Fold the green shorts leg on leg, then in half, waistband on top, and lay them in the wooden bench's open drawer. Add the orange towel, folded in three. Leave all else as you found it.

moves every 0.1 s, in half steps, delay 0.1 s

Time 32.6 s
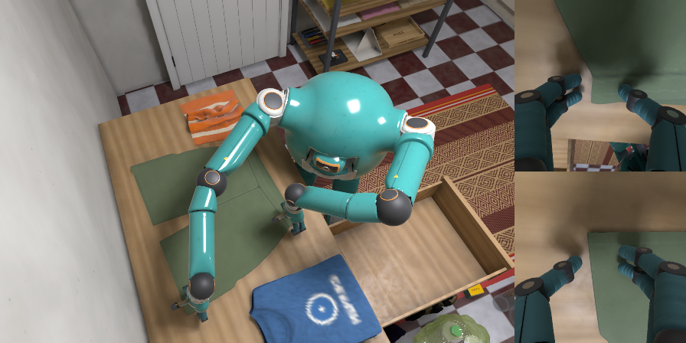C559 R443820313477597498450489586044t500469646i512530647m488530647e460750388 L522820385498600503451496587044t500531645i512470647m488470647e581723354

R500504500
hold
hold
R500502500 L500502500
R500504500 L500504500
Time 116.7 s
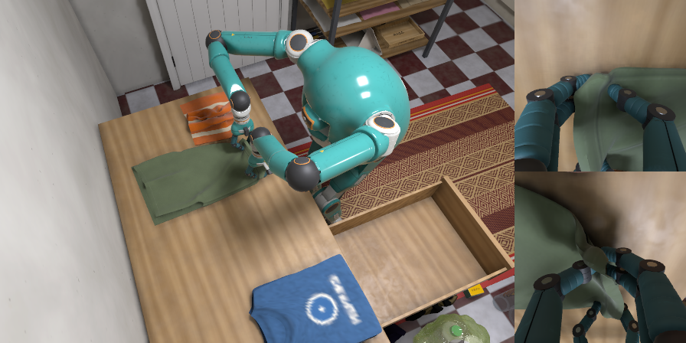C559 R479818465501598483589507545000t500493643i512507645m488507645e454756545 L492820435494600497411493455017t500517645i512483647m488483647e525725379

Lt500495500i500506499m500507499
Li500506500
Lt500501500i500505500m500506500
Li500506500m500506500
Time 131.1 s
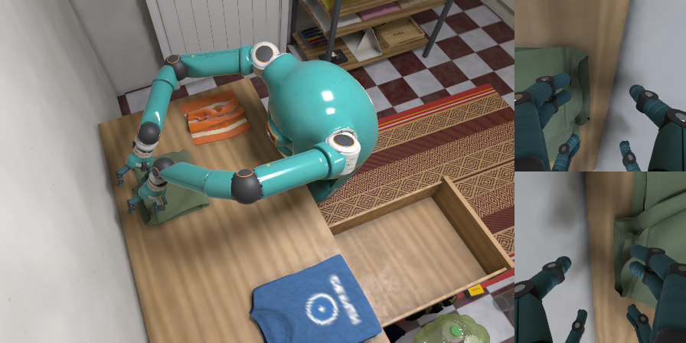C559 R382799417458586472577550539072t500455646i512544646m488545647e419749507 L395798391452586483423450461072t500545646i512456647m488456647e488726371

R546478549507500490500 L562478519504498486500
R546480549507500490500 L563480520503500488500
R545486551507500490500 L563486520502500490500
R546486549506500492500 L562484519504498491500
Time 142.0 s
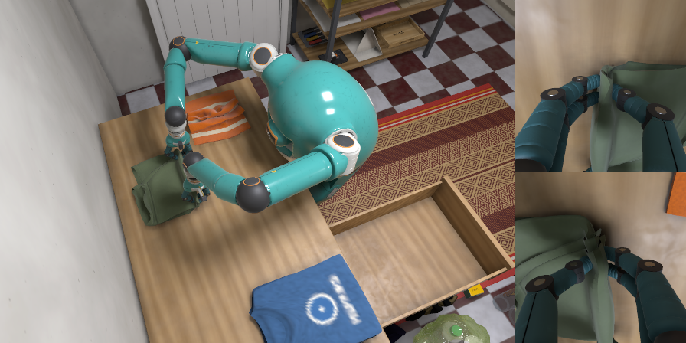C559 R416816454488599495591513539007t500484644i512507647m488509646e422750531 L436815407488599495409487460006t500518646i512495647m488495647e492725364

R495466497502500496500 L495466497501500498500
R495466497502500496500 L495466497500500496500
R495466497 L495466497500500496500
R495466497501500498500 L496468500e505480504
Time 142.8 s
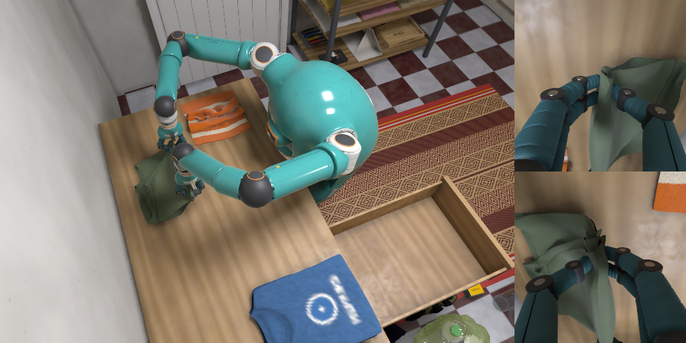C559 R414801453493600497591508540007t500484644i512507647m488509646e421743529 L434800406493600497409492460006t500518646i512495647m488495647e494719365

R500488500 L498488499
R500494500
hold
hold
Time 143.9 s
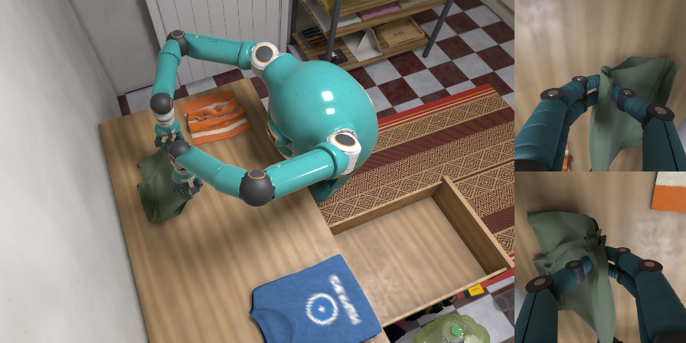C559 R412796452493600497592507539007t500484644i512507647m488509646e421741528 L432796406494600497409493460006t500518646i512495647m488495647e494718365

R484458491497498505500 L483460490497498505500
R484452491497498505500 L483454490497500505500
R485452489498498504500 L487452490497500505500
R487452490498498504500 L489452491497498505500
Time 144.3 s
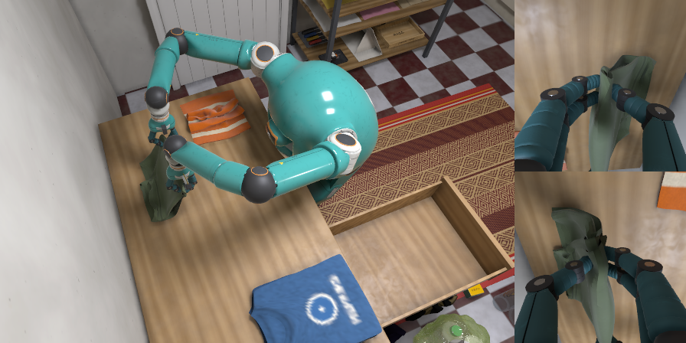C559 R409787450490599496591511541007t500484644i512507647m488509646e421738527 L429786404490599495409489459006t500518646i512495647m488495647e496714366

R488450492497498505500 L490452493497498505500
R491450496497498505500 L494450495497498505500
R495450496496498505500 L495450496497498505500
R499448497497498507500 L499448497497498505500
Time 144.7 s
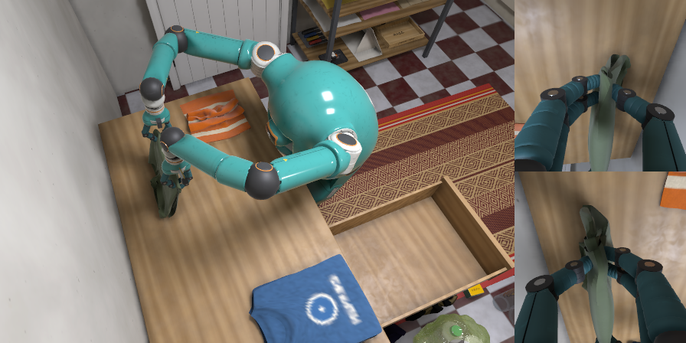C559 R406776448487599494590515542007t500484644i512507647m488509646e421734525 L427776402486599494410485458006t500518646i512495647m488495647e498710366

R502448496496498509500 L503450497497498507500
R508450493496498509500 L510452493496498509500e525466498
R514454489496496509500 L516454490495498511500
R519456482494496508500e504474491 L522456486496496509500
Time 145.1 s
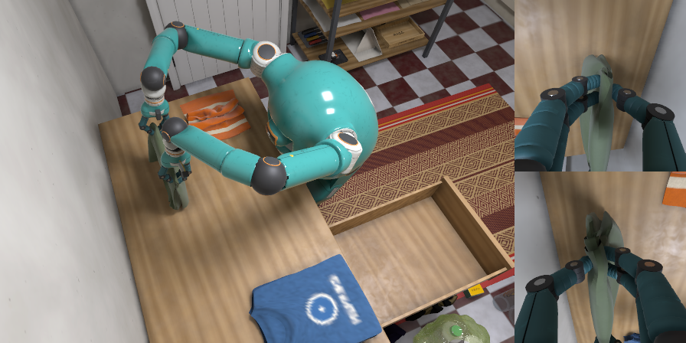C559 R407765447480598490588522543007t500484644i512507647m488509646e422729524 L428765401480598491412478457006t500518646i512495647m488495647e502704366

R523460480494498508500 L528460482494496508500
R526464477496498509500 L531462481494498508500
R527464475496498509500 L533466480497498507500i500520489
R529466476497498507500 L535468481497498507500
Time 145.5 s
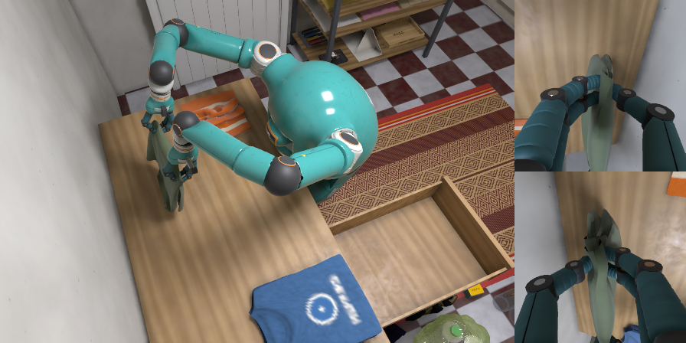C559 R412756442474596486585529544007t500484644i512507647m488509646e423724521 L434756397474596487415471456006t500518646i512495647m488495647e510698363

R531468477497496507500 L535468481497498507500
R532470477495496506500 L538470480497496507500
R530472478495498506500 L537472482495498506500
R525478483497498505500e507478485 L531478486496498505500
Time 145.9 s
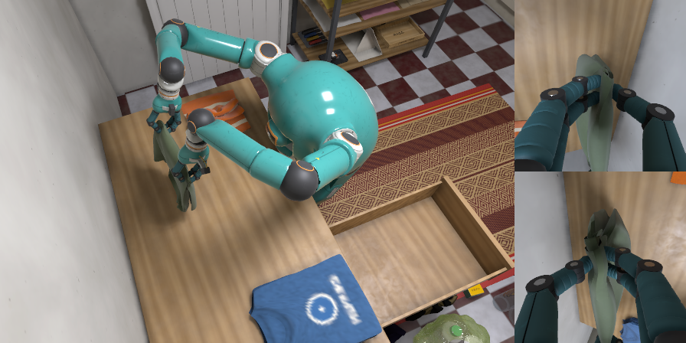C559 R418749437469594483582535545007t500484644i512507647m488509646e424720516 L442749392469594484418465456006t500518646i512495646m488495647e519694358

R519484487498498504500e507480490 L522486490
R510492493e504488495 L511492494
L503498497500500500500
hold
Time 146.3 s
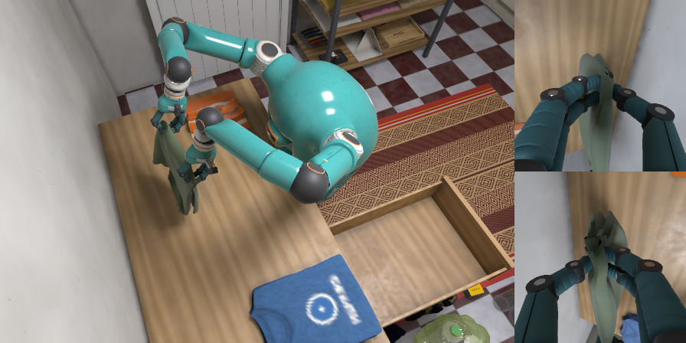C559 R422747434467593482581537545007t500484644i512507647m488509646e425717514 L446746390468593482419463455006t500518646i512495646m488495647e524693355

hold
hold
hold
hold
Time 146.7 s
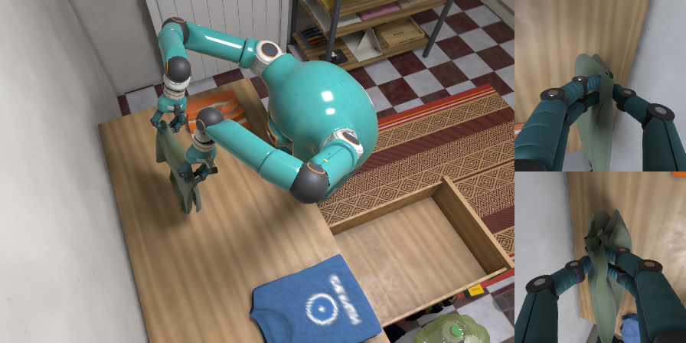C559 R422747434468593482581537545007t500484644i512507647m488509646e425717514 L446747390467593482419463455006t500518646i512495646m488495647e525693355

hold
hold
hold
L500498500499500502500
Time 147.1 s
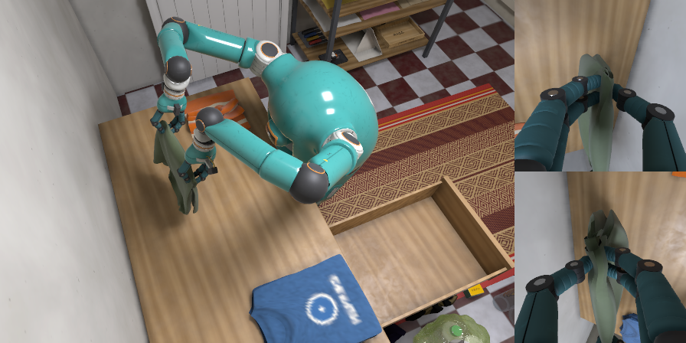C559 R422747434468593482581537545007t500484644i512507647m488509646e425717514 L446747390467593482419463455006t500518646i512495646m488495647e524693355

hold
hold
L500500500
hold
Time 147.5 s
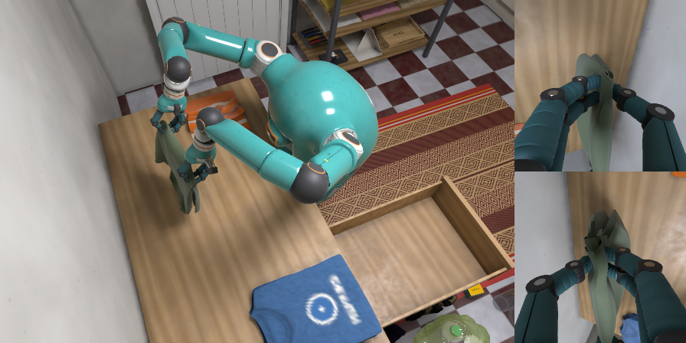C559 R422747434468593482581537545007t500484644i512507647m488509646e425717514 L446746390467593482419462456006t500518646i512495646m488495647e525693355

hold
hold
hold
hold
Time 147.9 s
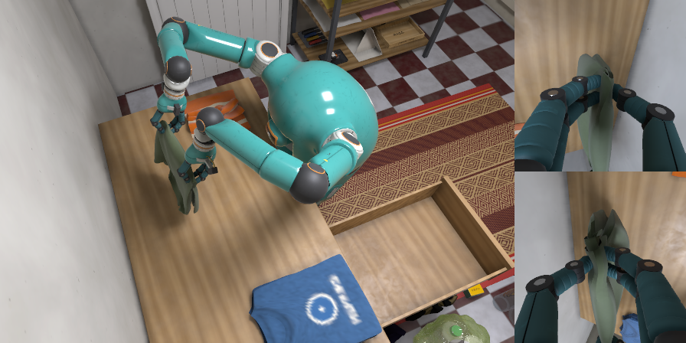C559 R422747434468593482581537545007t500484644i512507647m488509646e425717514 L446747390467593482419462456006t500518646i512495646m488495647e525693355

hold
hold
hold
B500500501
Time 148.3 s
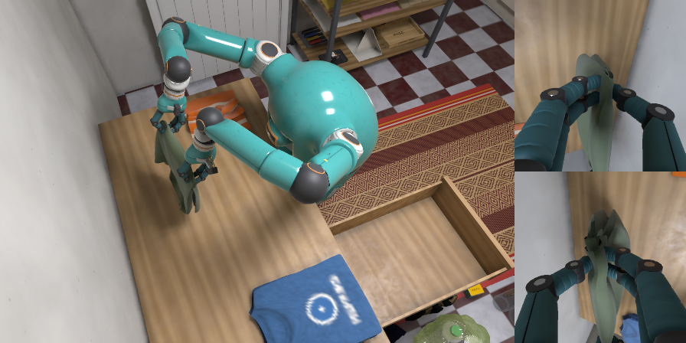C559 R422747434468593482581537545007t500484644i512507647m488509646e425717514 L446747390467593482419462456006t500518646i512495646m488495647e525693355

B499501505
B499502511
B499503519
B498504526
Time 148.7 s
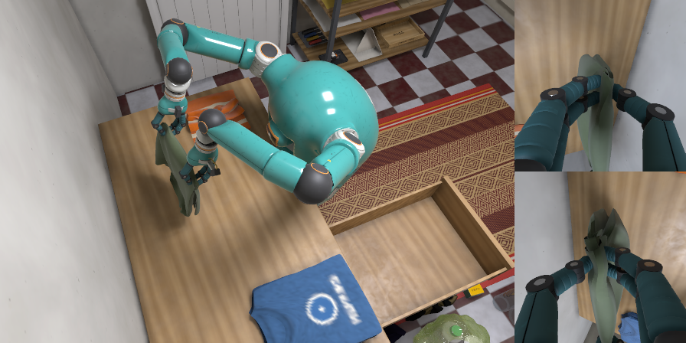C559 R423747431468593481580537547007t500484644i512507647m488509646e425717512 L448747388467593481420462454006t500518646i512495646m488495647e527693355

B497505533
B496506539
L502498501 B496507545
B496508551
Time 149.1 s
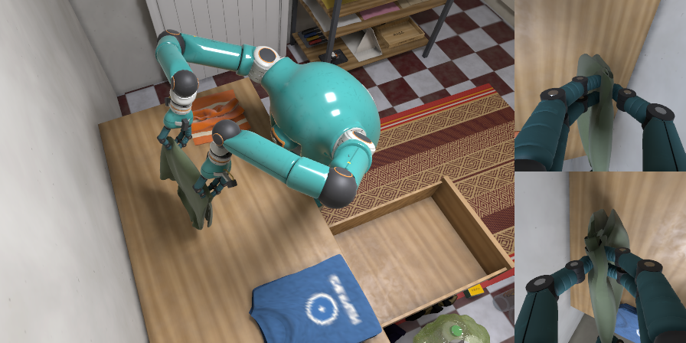C559 R430747417470593478575537555007t500484644i512507647m488509646e423717498 L460747376470593478425462445006t500518646i512495646m488495647e540693352

B495509557
B495510562
B494511566
B494511570
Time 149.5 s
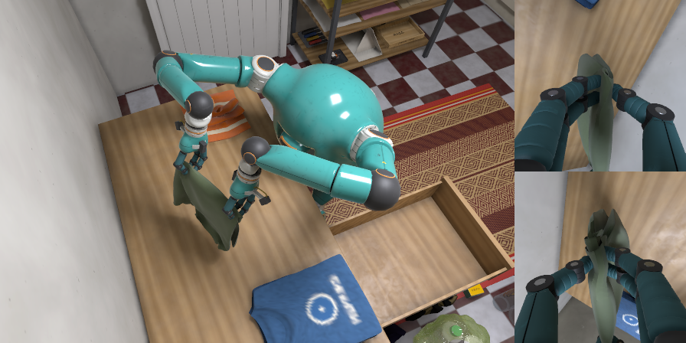C559 R445747394475593473563537568007t500485644i512507647m488509646e424717474 L482747360474593473436462433006t500518646i512495646m488495647e564693351

B494511574
B493512577
B493512579
Ri500479489 B493512581
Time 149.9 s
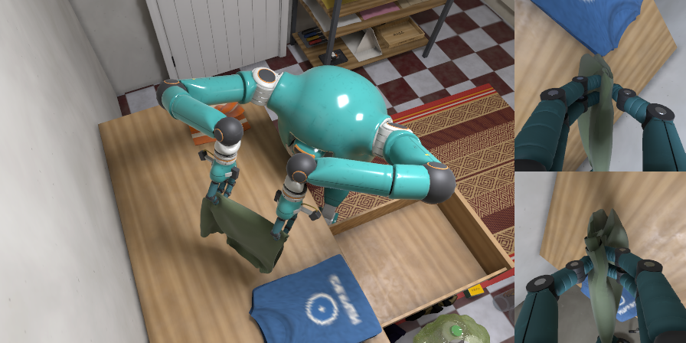C559 R470747370482593468546537581006t500485644i512507647m488509646e431717444 L514747345481593467454462420006t500518646i512495646m488495647e596693355

B493513582
B492513582
B492513581
B493512581
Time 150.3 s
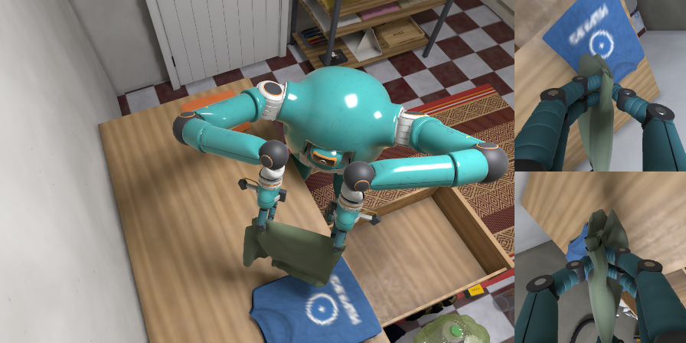C559 R504747351491593464524537590006t500485644i512507647m488508646e446717413 L552747338490593464475462411006t500518646i512495646m488495647e628693368

B493512580
B493512577
B494512574
B494511571
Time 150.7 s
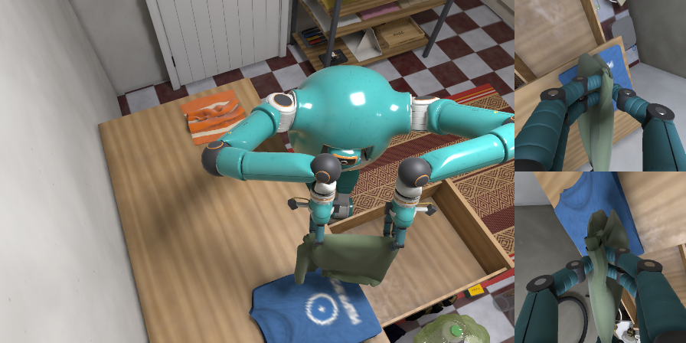C559 R539747342500593463502537593006t500485644i512507647m488508645e469717387 L589747341499593462498462407006t500518646i512495646m488495647e656693389

B494510568
B494510563
B495509558
B496508552
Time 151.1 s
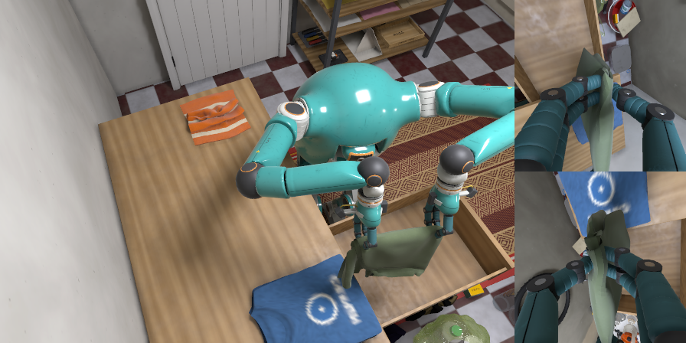C559 R569747341507593463483537591005t500485644i512507647m488508645e492717370 L619747350507593463516462409006t500518646i512495646m488495647e675693411

B496507547
B497507541
B497506534
B498504527
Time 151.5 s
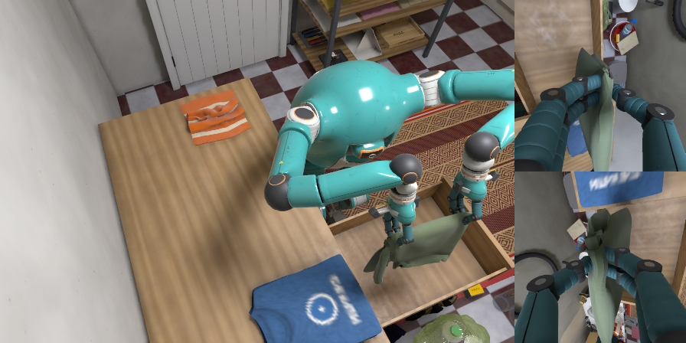C559 R590747343512593465470537588005t500485644i512507647m488508645e511717361 L638746359512593464529462412006t500518646i512495646m488495647e686693429

B498503521
B499502514
B500501507
hold
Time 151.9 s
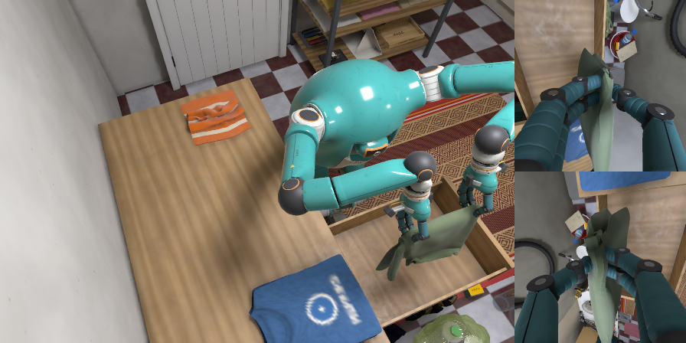C559 R598747345514593465466537586005t500485644i512507647m488508645e519717358 L645746364514593465534462414006t500518646i512495646m488495647e689693437

hold
hold
hold
hold
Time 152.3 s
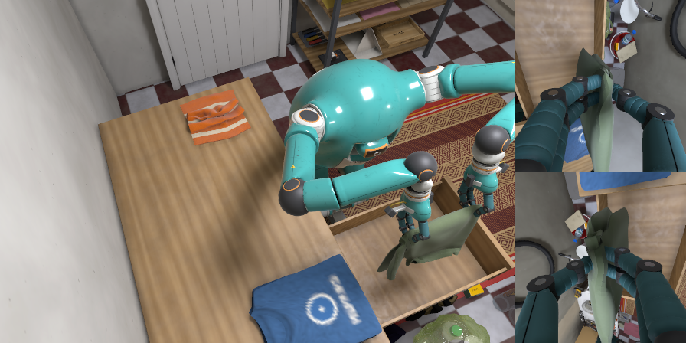C559 R598747345514593465465537586005t500485644i512507647m488508645e520717358 L645747364514593465534462414006t500518646i512495646m488495647e690693438

hold
hold
hold
hold
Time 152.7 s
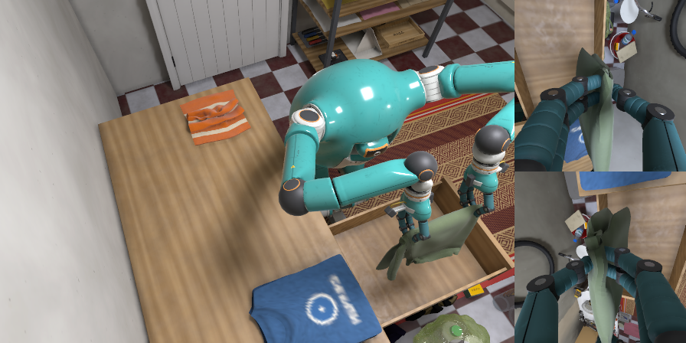C559 R598747345514593465465537586005t500485644i512507647m488508645e520717358 L645747364514593465534462414006t500518646i512495646m488495647e690693438

hold
hold
hold
hold
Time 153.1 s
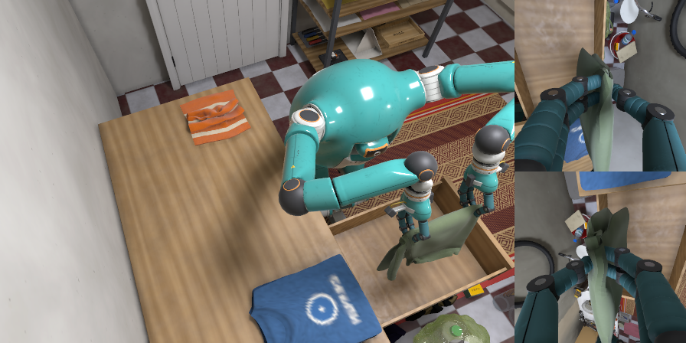C559 R598747345514593465465537586005t500485644i512507647m488508645e520717358 L645747364514593465534462414006t500518646i512495646m488495647e690693438

hold
hold
hold
hold
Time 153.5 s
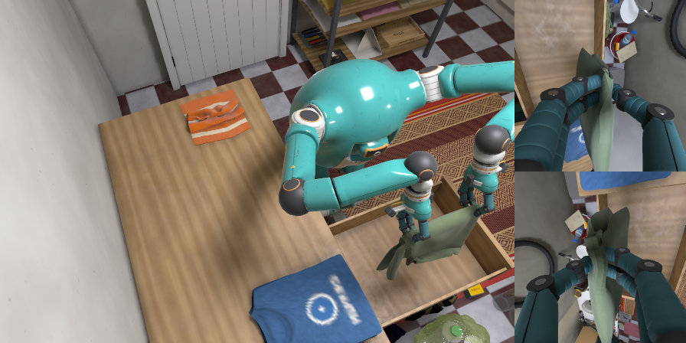C559 R598747345514593465465537586005t500485644i512507647m488508645e520717358 L645747364514593465534462414006t500518646i512495646m488495647e690693438

hold
R502508496 L502508496
R503520493502500501500 L505520494502500501500
R507532490504500502500 L507532490504500502500
R508538486504500502500 L508538486504498502500
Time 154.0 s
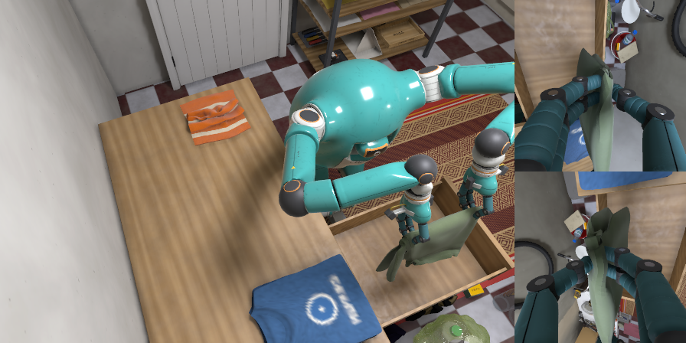C559 R599750344514593466465536586005t500485644i512507647m488508645e520718358 L646750363513593466534463413006t500518646i512495646m488495647e690694437

R509540484504500502500 L509540484504498502500
R510542483504500502500 L509542484504500502500
R509542484504500502500 L509542484504500502500
R508542484505500503500 L508542484504500502500
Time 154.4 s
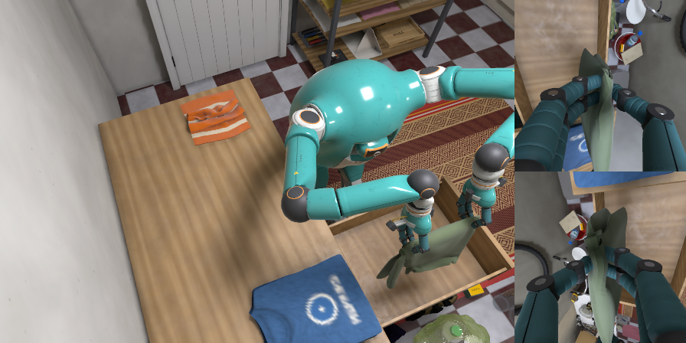C559 R601759341512594469465533588005t500485644i512507647m488508645e522722356 L648759359513594469535467412006t500518646i512495646m488495647e691698433

R508540484 L507542485505500503500
R508542484504498502500 L509540484505498503500
R509542484505498503500 L509540484504498502500e498514486
R509542484505500503500 L509542484504500502500
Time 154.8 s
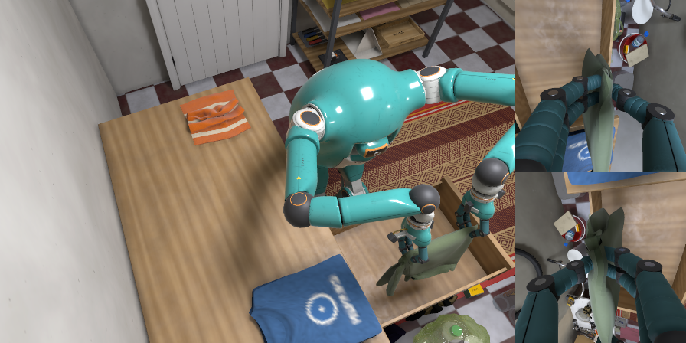C559 R603768337511596473464529589005t500485644i512507647m488508645e523727354 L649768356511596473536471411006t500518646i512495646m488495647e691703429

R509540484504500502500 L509540484505500503500
R508540484504500500500t500522489 L509540484505498503500
R508542482506500501500 L508542484504498502500
R508542482505500503500 L508542484504500502500
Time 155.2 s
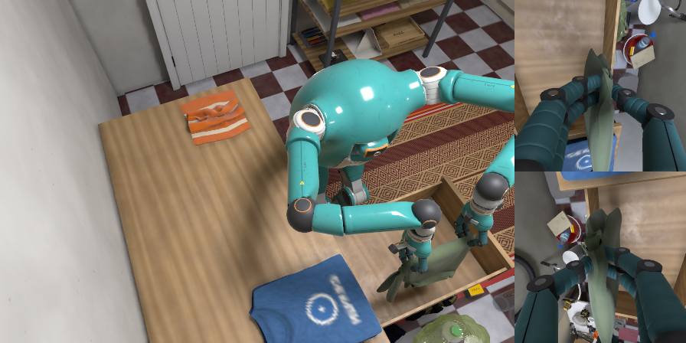C559 R605778334510597477464525590005t500485644i512507647m488508645e525732353 L651778352510597477537475410006t500518646i512495646m488495647e691707425

R509540484504500502500 L509540484505500503500
R509540484504500502500 L509540484
R507540481504500502500 L508542484504500502500
R507540481504500502500 L508542482505500503500
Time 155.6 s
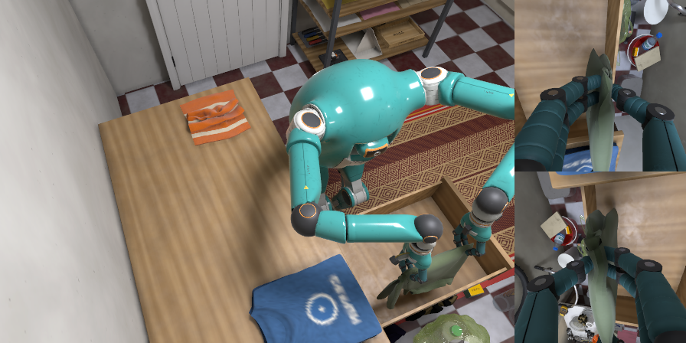C559 R607787330508598481463521591005t500485644i512507647m488508645e528737352 L653787349509598480537478410006t500518645i512495646m488495647e690713421

R508542484504500502500 L507542481505500503500
R508542484505500503500i500479489 L508540484504500502500
R507540481505500503500e518514499 L508540484504500502500
R507538481504500502500 L507538481505498503500
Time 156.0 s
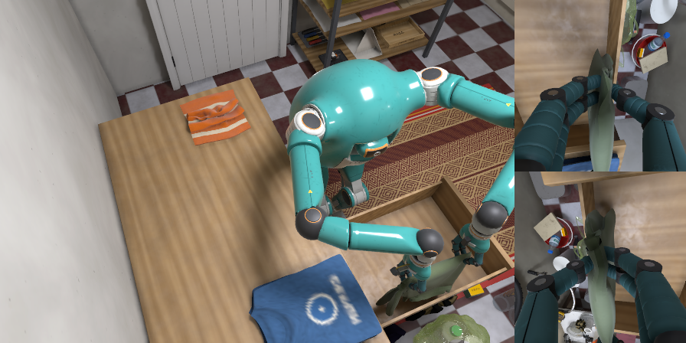C559 R609797326506599485463517591005t500485644i512507647m488508645e532742352 L655797345507598484537483409006t500518645i512495647m488495647e689719416

R504532486504500502500 L505532485
R502524490 L502524490502500501500
R501510494
L501500498
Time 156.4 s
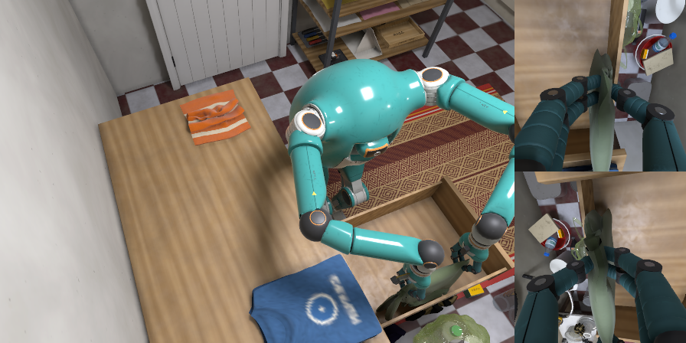C559 R610803323505599487463514592005t500486644i512507647m488508645e535745352 L656803342506599487537486408006t500517645i512495647m488495647e687725413

hold
hold
R500498500
hold
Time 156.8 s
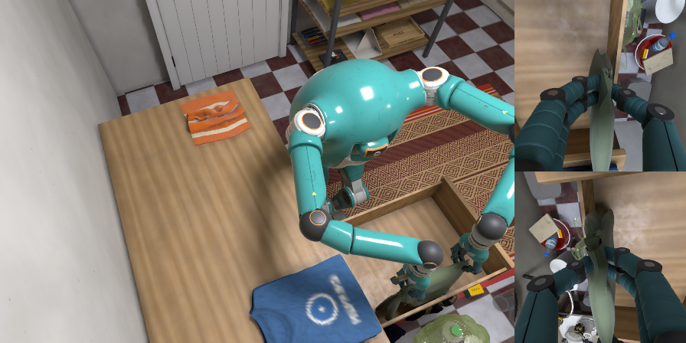C559 R609803323505599487463514592005t500486644i512507647m488508645e535745352 L656803342506599487537486408006t500517645i512495647m488495647e687725413

hold
hold
hold
R500498500502500501500
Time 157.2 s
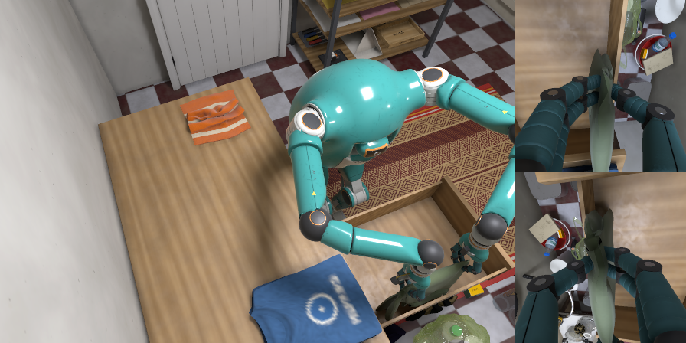C559 R609803323505599487463514592005t500486644i512507647m488508645e535745352 L656803342506599487537486408006t500517645i512495647m488495647e687725413

hold
hold
R497508501 L498508504501500503500
R496516505 L497516505500500504500
